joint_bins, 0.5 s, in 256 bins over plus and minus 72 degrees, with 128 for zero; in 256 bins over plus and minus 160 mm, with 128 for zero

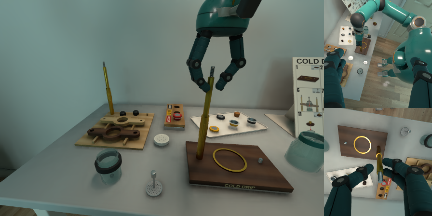R joints 84 56 -54 106 90 -101 -19, 453 -159 988, 0 0 -100, 6 100 0, 17, tips 0 -17 145, 12 16 146, -12 16 146. L joints 112 55 -29 77 -49 107 -101, 380 85 1381, -16 -67 -72, -98 5 17, 126, tips 0 75 145, 12 -74 147, -12 -74 147. Torso joints 469. Base. Head -9 24. Camera 199 -14 1053, 90 -14 -41, -15 -99 0

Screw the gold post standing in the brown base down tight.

129 128 127 127 128 129 24 34 128 128 128 128 128 128 128 128 128 128 128 128 128 128 128 128 255 128 128 128 128 128 128 128 128 128 128 128 128 128 128 128
